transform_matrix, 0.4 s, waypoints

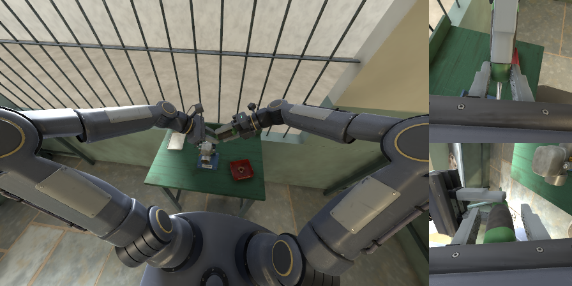R 429 40 1094, -16 84 -51, 18 -49 -85, 55. L 422 66 1083, 22 -73 -64, -97 -23 -7, 26. Base. Head 9 52. Camera 47 12 1534, 61 10 -79, 15 -99 0
right matrix: 0.970 0.185 -0.160 0.429 0.232 -0.487 0.842 0.040 0.077 -0.854 -0.515 1.094; gripper: 0.055
left matrix: 0.095 -0.970 0.223 0.422 -0.641 -0.232 -0.732 0.066 0.762 -0.073 -0.643 1.083; gripper: 0.026
base: 0.000 0.000 0.000
head: 0.155 0.907

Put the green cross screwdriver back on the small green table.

right matrix: 0.970 0.185 -0.160 0.439 0.232 -0.487 0.842 -0.013 0.077 -0.854 -0.515 1.128
left matrix: 0.095 -0.970 0.224 0.422 -0.640 -0.232 -0.732 0.066 0.762 -0.074 -0.643 1.083; gripper: 0.000
